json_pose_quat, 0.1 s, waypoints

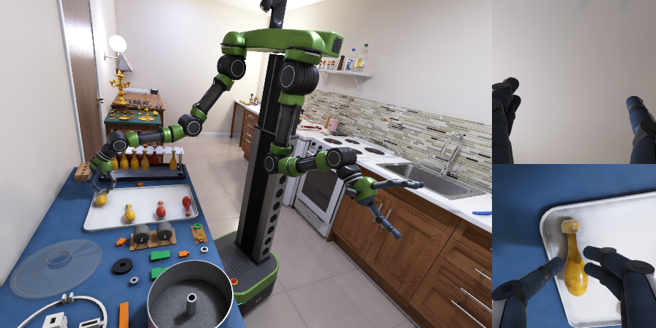R 710 -260 55, 4 10 -99, -93 36 0, 23, tips 0 -20 144, 12 20 145, -12 19 146. L 192 731 377, 22 97 8, 2 8 -100, 126, tips 0 75 145, 12 -74 147, -12 -74 147. Base. Camera 864 795 652, -65 -66 -39, -75 65 15
{"right": {"position": [0.710, -0.260, 0.055], "rotation": [0.044, -0.566, 0.823, 0.032], "gripper": 0.023, "thumb": [0.000, -0.020, 0.144], "index": [0.012, 0.020, 0.145], "middle": [-0.012, 0.019, 0.146]}, "left": {"position": [0.192, 0.731, 0.377], "rotation": [0.729, -0.675, 0.074, -0.081], "gripper": 0.126, "thumb": [0.000, 0.075, 0.145], "index": [0.012, -0.074, 0.147], "middle": [-0.012, -0.074, 0.147]}, "base": [0.000, 0.000, 0.000]}

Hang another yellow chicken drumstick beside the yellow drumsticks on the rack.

{"right": {"position": [0.710, -0.259, 0.031], "rotation": [0.043, -0.572, 0.819, 0.033], "gripper": 0.026, "thumb": [0.000, -0.022, 0.145], "index": [0.012, 0.021, 0.146], "middle": [-0.012, 0.021, 0.147]}, "left": {"position": [0.192, 0.731, 0.376], "rotation": [0.730, -0.675, 0.074, -0.081]}, "base": [0.000, 0.000, -0.001]}
